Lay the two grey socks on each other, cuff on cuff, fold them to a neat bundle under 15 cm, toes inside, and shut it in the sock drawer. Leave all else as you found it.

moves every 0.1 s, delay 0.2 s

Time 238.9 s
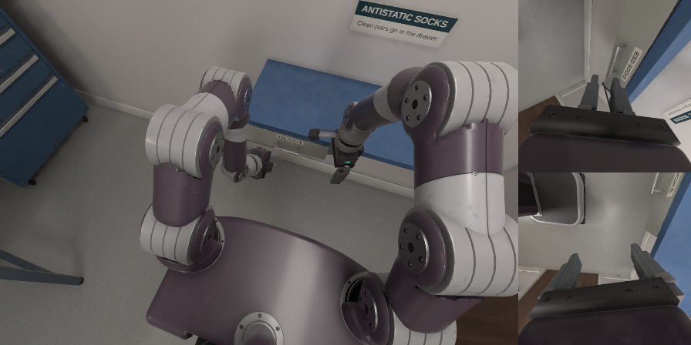C563 R558671340500600500504500600090e557558299 L515701363554567552523429567024e485594338

hold
hold
L500498499
hold
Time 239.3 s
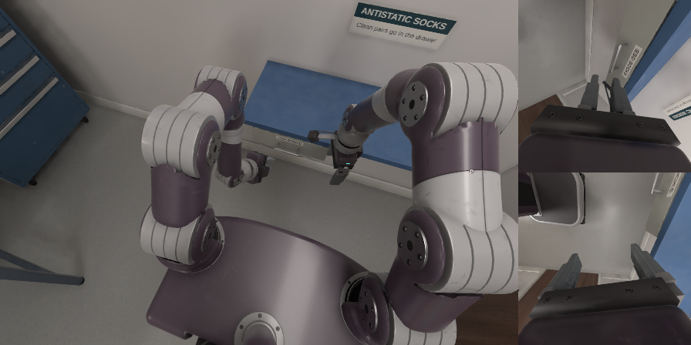C563 R558673340500600500504500600090e557559300 L512700360554567552523429567024e483594338

hold
hold
hold
hold
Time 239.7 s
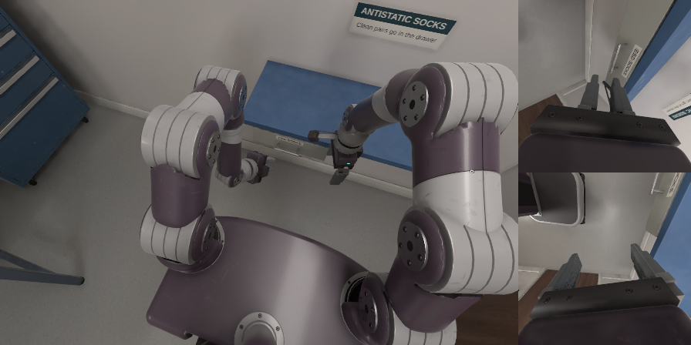C563 R558673340500600500504500600090e557559300 L512700360554567552523429567024e483594338

hold
hold
hold
hold
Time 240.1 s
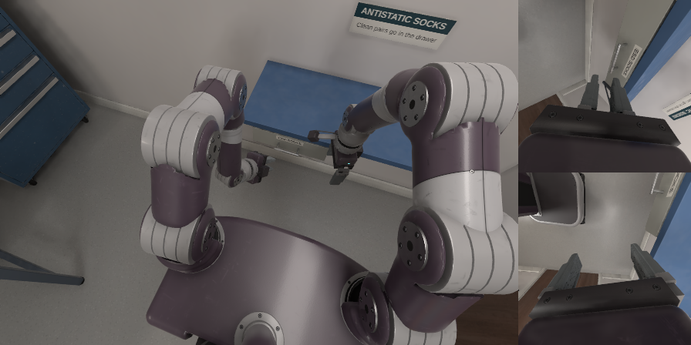C563 R558673340500600500504500600090e557559300 L512700360554567552523429567024e483594338

hold
hold
hold
hold
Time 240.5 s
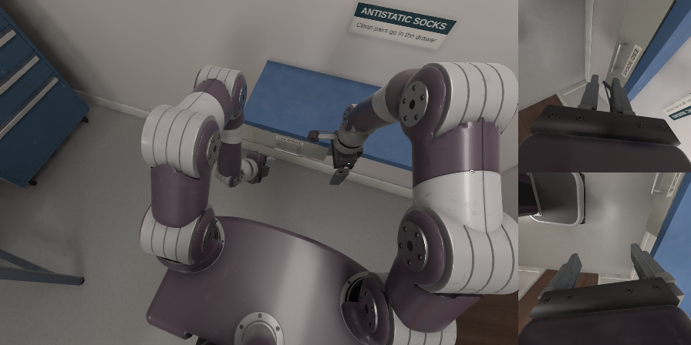C563 R558673340500600500504500600090e557559300 L512700360554567552523429567024e483594338

done
